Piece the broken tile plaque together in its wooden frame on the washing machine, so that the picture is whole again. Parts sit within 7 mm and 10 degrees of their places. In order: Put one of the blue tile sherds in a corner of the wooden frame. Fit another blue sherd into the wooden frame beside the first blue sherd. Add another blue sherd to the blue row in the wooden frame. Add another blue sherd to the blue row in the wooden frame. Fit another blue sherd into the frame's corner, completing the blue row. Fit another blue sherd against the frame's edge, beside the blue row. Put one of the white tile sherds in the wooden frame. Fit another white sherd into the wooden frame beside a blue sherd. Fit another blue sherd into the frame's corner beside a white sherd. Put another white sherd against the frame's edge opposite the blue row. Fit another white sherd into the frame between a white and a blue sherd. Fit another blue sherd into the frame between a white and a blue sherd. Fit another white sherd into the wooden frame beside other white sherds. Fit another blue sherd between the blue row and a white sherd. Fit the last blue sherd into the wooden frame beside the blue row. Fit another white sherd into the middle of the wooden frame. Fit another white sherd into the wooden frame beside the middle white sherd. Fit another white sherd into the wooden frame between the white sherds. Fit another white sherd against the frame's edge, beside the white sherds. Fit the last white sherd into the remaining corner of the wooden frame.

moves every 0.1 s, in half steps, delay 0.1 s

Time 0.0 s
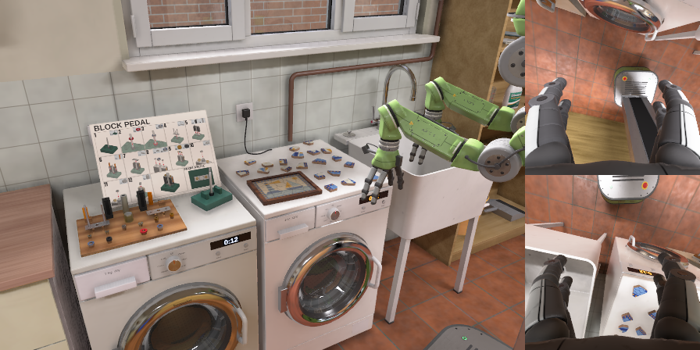C525 R655652615500600500424500435126t518426647i518574647m482574647r482426647e715604569 L593652542500600500576500565126t518574647i518426647m482426647r482574647e652605495

R502498499 L502498499
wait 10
Re500498500 Le497516503
hold
R501500498
hold
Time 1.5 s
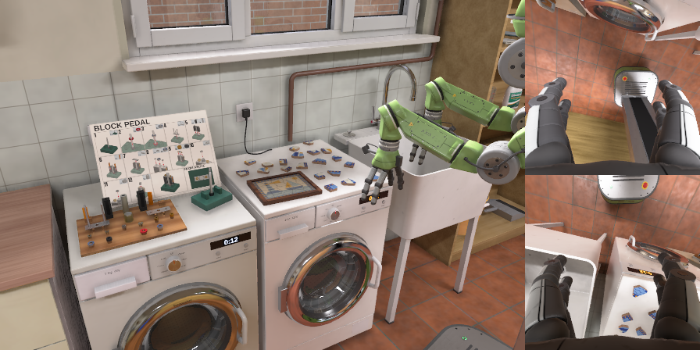C525 R655652615500600500424500435126t518426647i518574647m482574647r482426647e715604569 L593652542500600500576500565126t518574647i518426647m482426647r482574647e652607495

hold
hold
B501501501
B504506504
B510515510
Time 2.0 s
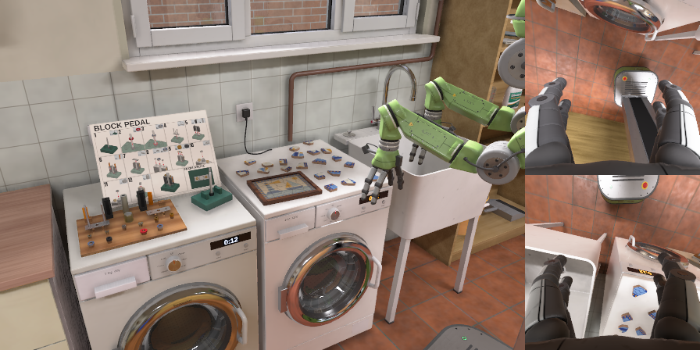C525 R655652615500600500424500435126t518426647i518574647m482574647r482426647e715604569 L593652542500600500576500565126t518574647i518426647m482426647r482574647e652607495

B518525517
B525535523
B530544528
R490502499 B534551533
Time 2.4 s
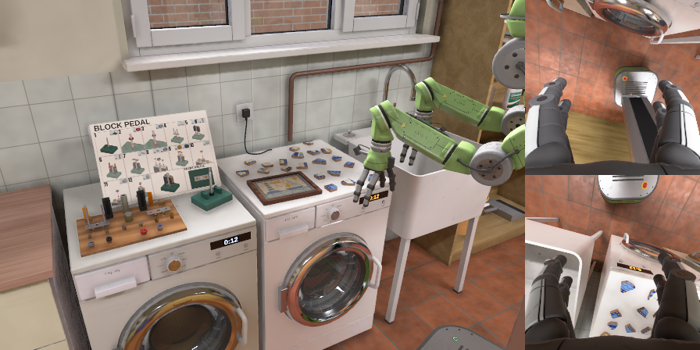C525 R641652612499600500427499432126t518426647i518574647m482574647r482426647e701604569 L583651536499600500573501568126t518574647i518426647m482426647r482574647e642607492

B537555536
B538557537
B538557537
L505498497 B536554536
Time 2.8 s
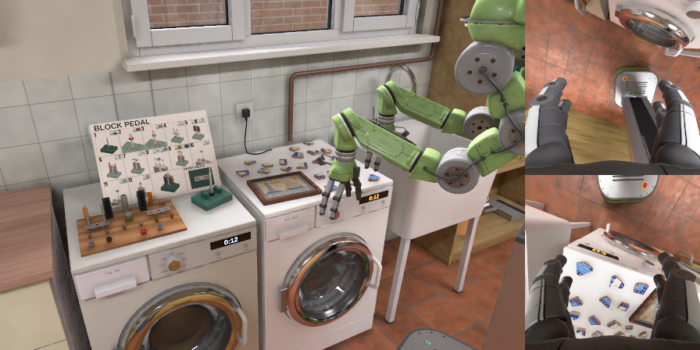C525 R604652602500600500434500425126t518426647i518574647m482574647r482426647e670604564 L552652520500600500566500575126t518574647i518426647m482426647r482574647e618607483

B533550533
B530544529
B525536524
B519527518
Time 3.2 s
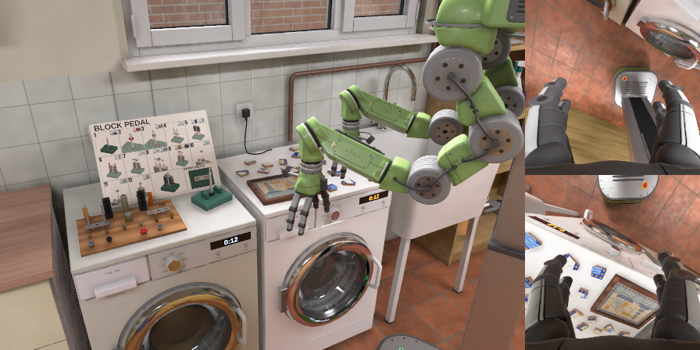C525 R570652588501600500442500419126t518426647i518574647m482574647r482426647e640604557 L527652502500600500559500581126t518574647i518426647m482426647r482574647e596607471

B512517511
hold
hold
hold
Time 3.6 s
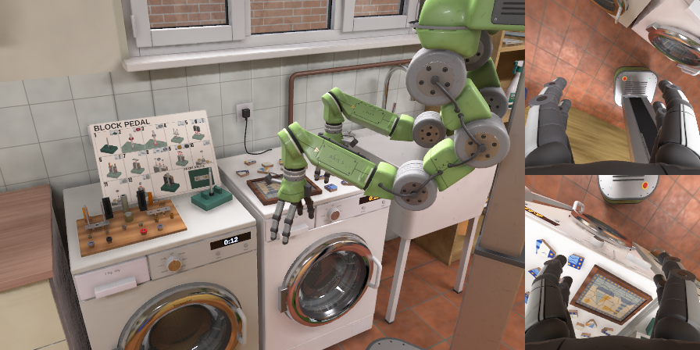C525 R558652582501600500445500417126t518426647i518574647m482574647r482426647e629604554 L518652494500600500555500583126t518574647i518426647m482426647r482574647e588607466

hold
hold
hold
hold
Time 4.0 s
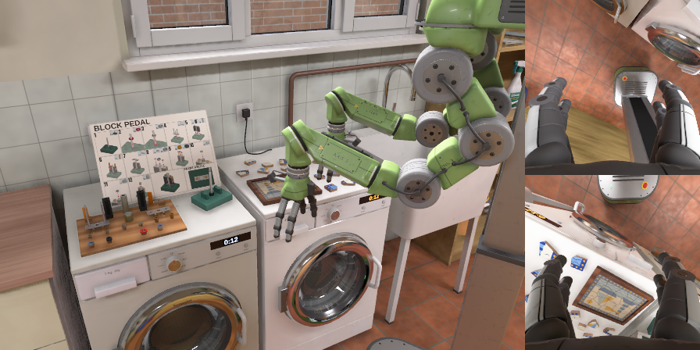C525 R560652583500600500445500417126t518426647i518574647m482574647r482426647e629604554 L520652495500600500556500583126t518574647i518426647m482426647r482574647e588607466

hold
hold
hold
R504498501
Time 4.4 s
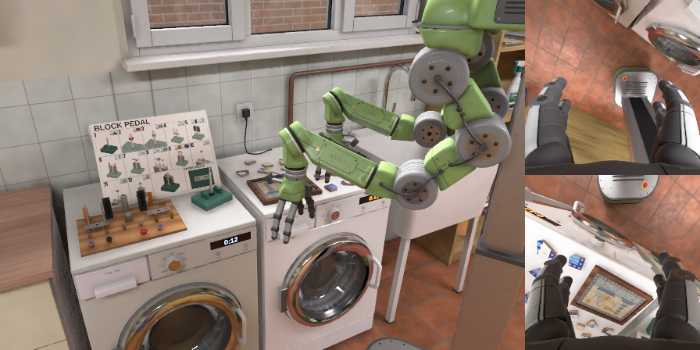C525 R558652583500600500445500417126t518426647i518574647m482574647r482426647e629604554 L518652495500600500556500583126t518574647i518426647m482426647r482574647e588607466

R496500505500496500500
R486502513499488498500
R468504533497470495500
R448504554498452493500
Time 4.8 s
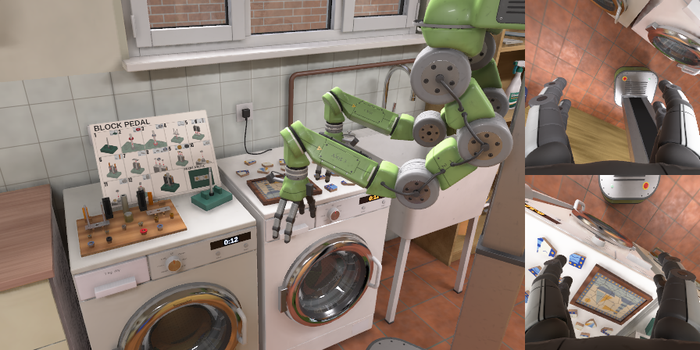C525 R558652584501600500448500415126t518426647i518574647m482574647r482426647e627604555 L519652495500600500556500583126t518574647i518426647m482426647r482574647e588607466

R432506572498438491500
R423508582497428489500
R420508586499424489500
R423506584501424490500
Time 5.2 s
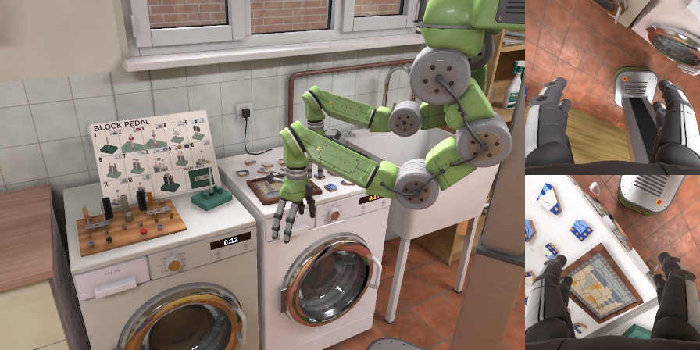C525 R545654597509600499486500401126t518426647i518574647m482574647r482426647e609597565 L519652495500600500556500583126t518574647i518426647m482426647r482574647e588607466

R432506574502430492500
R443502563504440493500
R464502540505460497500
R481500522504478499500
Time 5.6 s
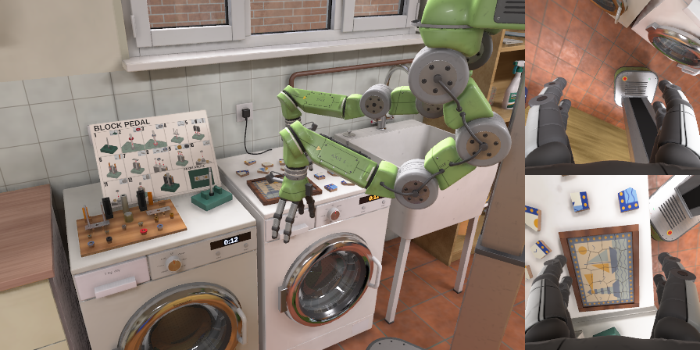C525 R530656613516599504534499406126t518426647i518574647m482574647r482426647e589586576 L518652495500600500556500583126t518574647i518426647m482426647r482574647e588607466

R496500507
R499496502501496502500
hold
hold
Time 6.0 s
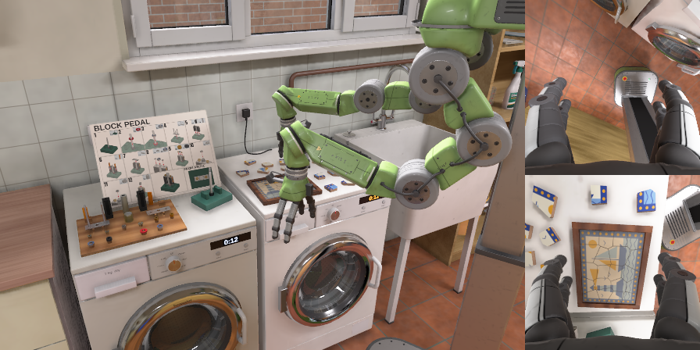C525 R527656616516598507543500410126t518426647i518574647m482574647r482426647e586584577 L519652495500600500556500583126t518574647i518426647m482426647r482574647e588607466

hold
R502500499
hold
hold
hold
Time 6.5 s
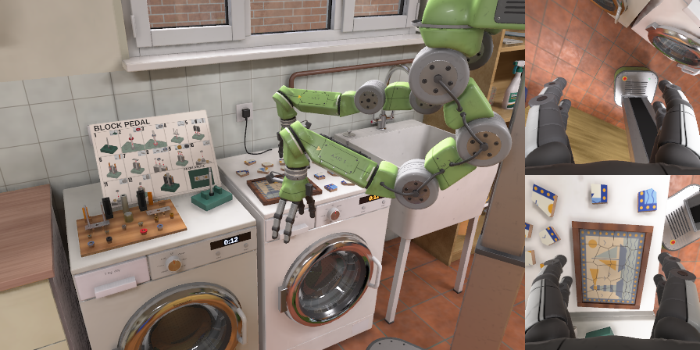C525 R527656616515599507543500410126t518426647i518574647m482574647r482426647e587584577 L519652495500600500556500583126t518574647i518426647m482426647r482574647e588607466

hold
hold
R504496499
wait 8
R509496505499504502500t500502500i500498500m500498500r500502500
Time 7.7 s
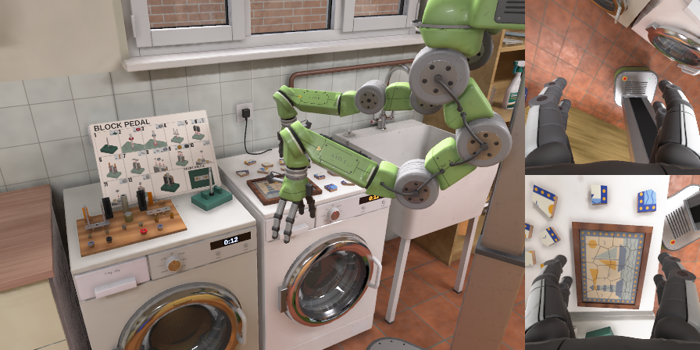C525 R528656616515599507543500410126t518426647i518574647m482574647r482426647e587584577 L519652495500600500556500583126t518574647i518426647m482426647r482574647e588607466

R520492512499508504500t500508500i500492500m500492500r500508500
R543482533497516510500t500512500i500488500m500488500r500512500
R568472554494526515500t500511500i500489500m500489500r500511500
R594464574492536521500t500508500i500489500m500489500r500511500
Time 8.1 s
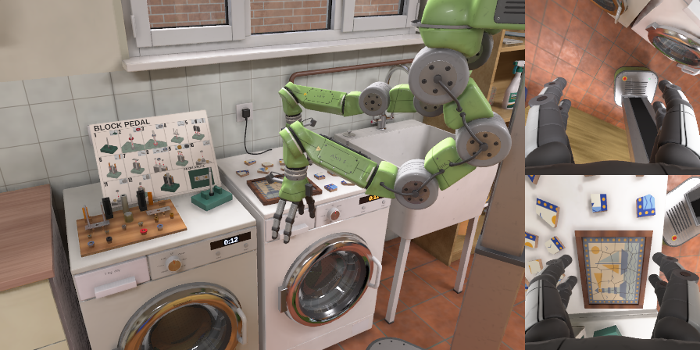C525 R535653622510599504533501406108t518438647i518562647m482562647r482438647e595587579 L518652495500600500556500583126t518574647i518426647m482426647r482574647e588607466

R607460586493542525500t500506500i500489500m500489500r500511500
R612458589496544528500t500505500i500489500m500489500r500511500e588518520
R613456587499544527500t500505500i500489500m500489500r500511500e583512517
R613456587501544527500t500507500i500489500m500489500r500511500e575512515
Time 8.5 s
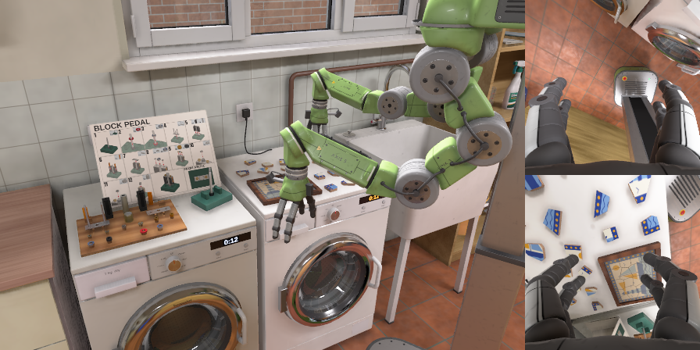C525 R553645638493600500507500400090t518444647i518551647m482551647r482449647e609591582 L519652495500600500556500583126t518574647i518426647m482426647r482574647e588607466

R611458585501544527500t500508500i500489500m500489500r500511500e569514515
R612458583503544526500t500509500i500489500m500489500r500511500e565512514
R610458583508542525500t500509500i500489500m500489500r500511500e559508510
R602462574509538521500t500509500i500495500m500495500r500505500
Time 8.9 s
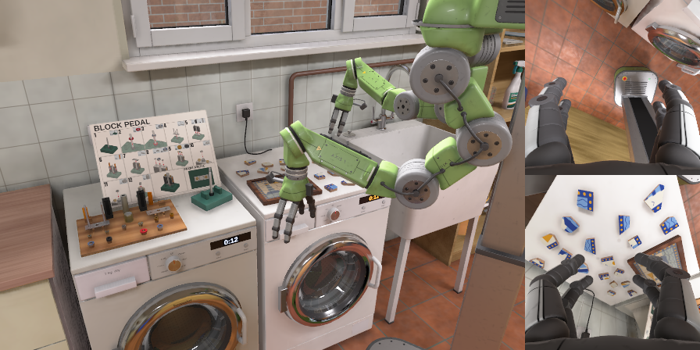C525 R575636656474596506476500403068t518454647i518538647m482538647r482462647e624593585 L519652495500600500556500583126t518574647i518426647m482426647r482574647e588607466

R587468562507534519500t500508500i500495500m500495500r500505500
R558478539505524512500t500506500i500499500m500499500r500501500
R532490519505512505500t500503499i500491498m500491498r500509498
R511494505t500502500i500499500m500499500r500501500
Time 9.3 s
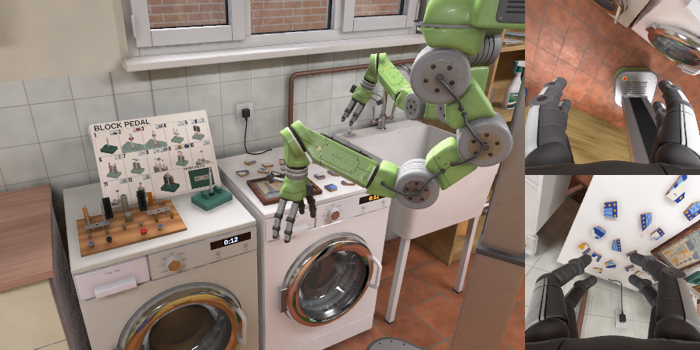C525 R590631668465592516456500410053t518463647i518533647m482533647r482467647e633594587 L519652495500600500556500583126t518574647i518426647m482426647r482574647e588607466

Rt500502500i500498500m500498500r500502500
R499498498500500500500t500508499i500493499m500493499r500507499
Rt500503500i500502500m500502500r500498500
hold
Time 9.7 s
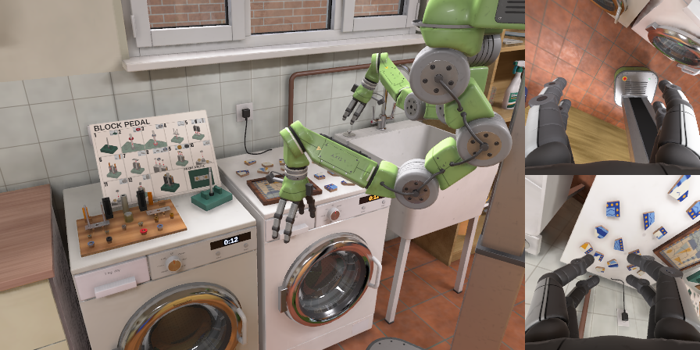C525 R591631669465592517456500410041t518469646i518527646m482527646r482473646e633595587 L519652495500600500556500583126t518574647i518426647m482426647r482574647e588607466

R503504497e500506500 L501506498e498506499
R501514496e500516500 L501516498e498518501
R501528498e500530500 L501530498e498530499
R501540498e500540500 L501540498e500540500
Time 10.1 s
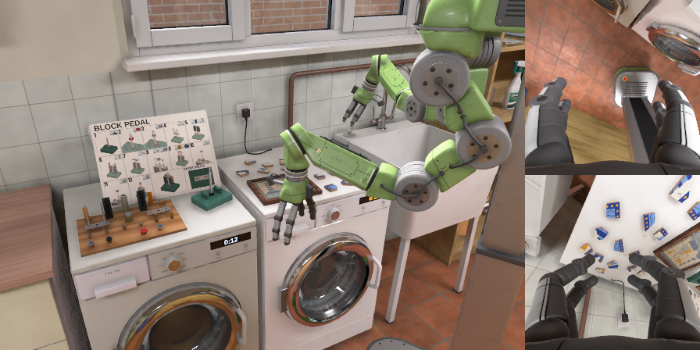C525 R591633669465592517456500410047t518468647i518532647m482532647r482468647e633596587 L519654495500600500556500583126t518574647i518426647m482426647r482574647e588609466

R501550498e501546498 L501550498e500546500
R501556498e501550498 L501556498e500550500
R501548498e500548500 L501550498e500548500
R501544496e500548500 L501546496e500548500
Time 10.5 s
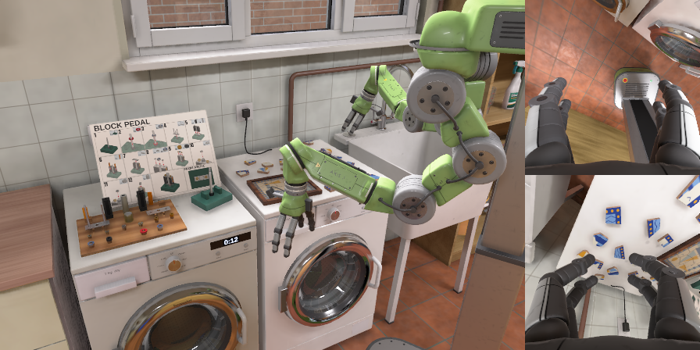C525 R591644669465592517456500410048t518468647i518532647m482532647r482468647e633605586 L519665495500600500556500583126t518574647i518426647m482426647r482574647e588618466

R501542496e500548500 L501544498e500548500
R501544496e500548500 L501546498e500548500
R501546498e500546500 L501548498e500548500
R501546498e500546500 L501546498e500546500
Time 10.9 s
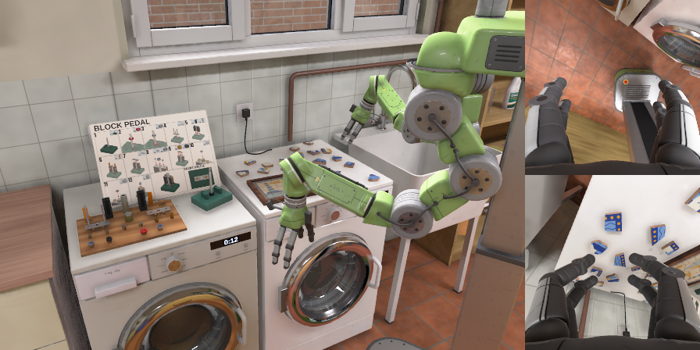C525 R591654669465592517456500410048t518468647i518532647m482532647r482468647e633617586 L519676495500600500556500583126t518574647i518426647m482426647r482574647e588630466

R501544498e500546500 L501544498e500546500
R501540498e499544502 L501542498e500544500
R501542498e500544500 L503544497e500546500
R501542498e500544500 L501542498e500544500
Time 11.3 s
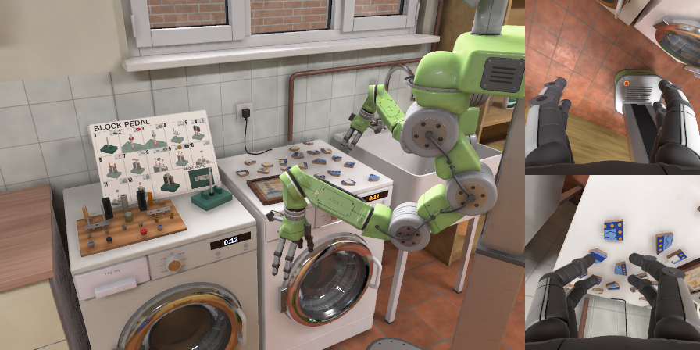C525 R591663669465592517456500410048t518468647i518532647m482532647r482468647e633624586 L519684495500600500556500583126t518574647i518426647m482426647r482574647e588637466

R501542498e500544500 L501542498e498544499
R501540498e500544500 L501542498e498544501
R501538498e500544500 L501540498e500544500
R501528498e499540502 L501530498e498538501
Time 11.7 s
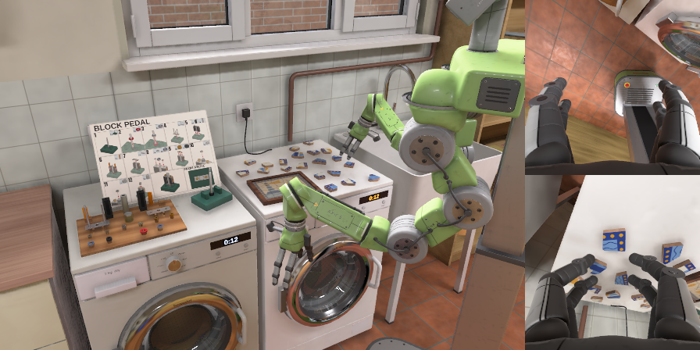C525 R591672669465592517456500410048t518468647i518532647m482532647r482468647e633633586 L519693495500600500556500583126t518574647i518426647m482426647r482574647e588646466

R502516499e499524502 L501516498e498524501
hold
hold
hold
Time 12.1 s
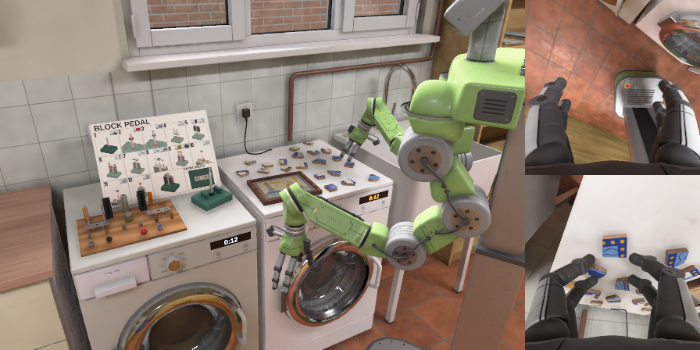C525 R591675669465592517456500410048t518468647i518532647m482532647r482468647e633639587 L519696495500600500556500583126t518574647i518426647m482426647r482574647e588651466

hold
L501502498
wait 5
R499498496
hold
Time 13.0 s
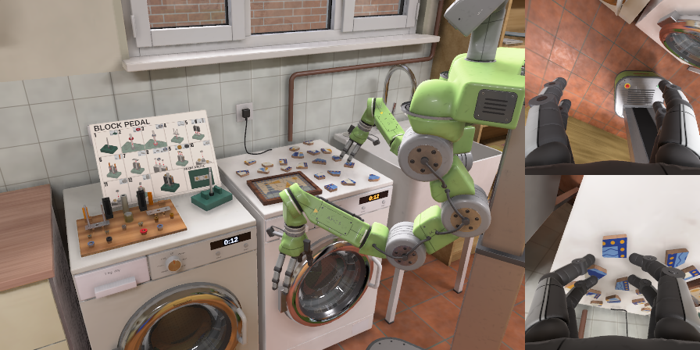C525 R591675669465592517456500410048t518468647i518532647m482532647r482468647e633639587 L519696495500600500556500583126t518574647i518426647m482426647r482574647e588651466

hold
hold
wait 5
R501508496
R501518496500502500500
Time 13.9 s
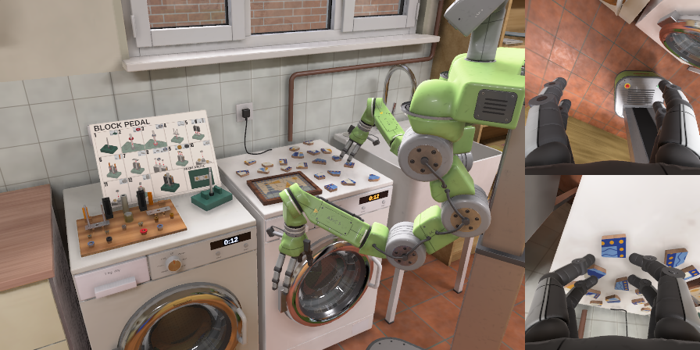C525 R591675669465592517456500410048t518468647i518532647m482532647r482468647e633639587 L519696495500600500556500583126t518574647i518426647m482426647r482574647e588651466

R499526496
R499524496t500503500i500497500m500497500r500503500
R501518498t500509500i500492500m500492500r500508500
R501510498t500512500i500488500m500488500r500512500
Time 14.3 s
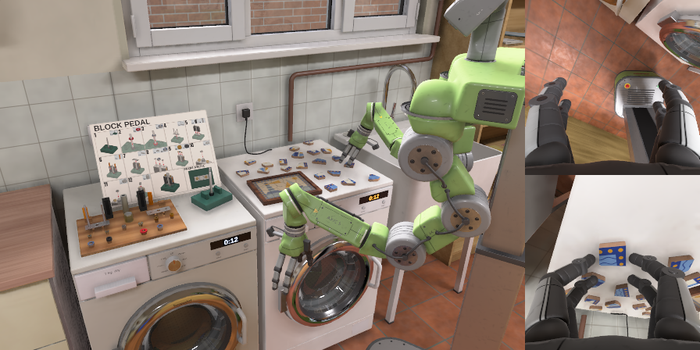C525 R591680668465592517455500411045t518469647i518531647m482531647r482469647e633641585 L519696495500600500556500583126t518574647i518426647m482426647r482574647e588651466

R501504498t500512500i500488500m500488500r500512500
Rt500502499i500496499m500498499r500502499
Rt500507497i500488496m500494497r500506497
Rt500512495i500481493m500488495r500512495
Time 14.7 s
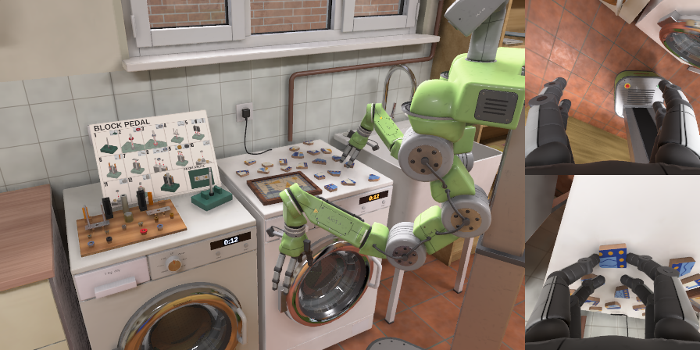C525 R591681668465592517455500411035t518475647i518526647m482520646r482480646e633641585 L519696495500600500556500583126t518574647i518426647m482426647r482574647e588651466

R502498499t500514495i500479493m500486495r500514495
R502490499t500516495i500477493m500487496r500513496
R499476496t500514496i500480494m500496499r500504499
R490460491502502501500t500510498i500487497m500505503r500495503
